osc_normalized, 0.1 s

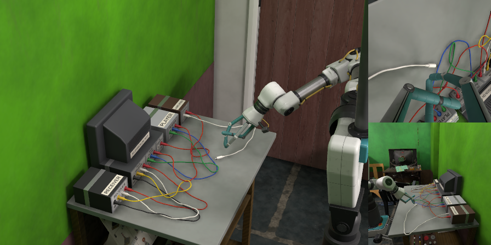R 531 -284 55, 52 33 -79, 67 42 61, 30, tips 0 53 154, 5 2 199, -5 2 199. Base. Camera -83 1517 1454, 34 -76 -56, -92 -40 -1

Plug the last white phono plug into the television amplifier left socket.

[0.000, 0.000, 0.000, 0.000, 0.000, 0.000, 0.66, 0.000, 0.000, 0.000, 0.026, 0.012, 0.005, -0.029, 0.015, 0.005, 0.000, 0.000, 0.000]
